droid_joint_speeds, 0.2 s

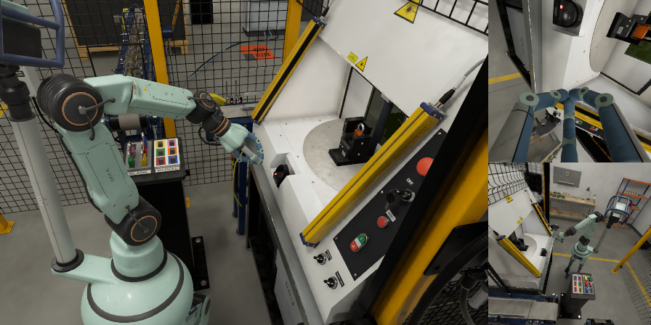R joints 33 -20 132 -50 41 92, 228 -313 275, 7 -72 -69, -3 -69 72, 2, tips 0 -12 144, 8 3 144, -6 3 144. Torso joints 235. Base. Camera -564 -414 929, 75 14 -64, 20 -98 2

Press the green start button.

[0.35, -0.09, 0.08, 0.66, 0.18, -0.28, 0.80, 0.000, 0.102, -0.069, -0.113, -0.061, -0.121, 0.112, -0.064, -0.121, 0.000, 0.000, 0.000, 0.00]
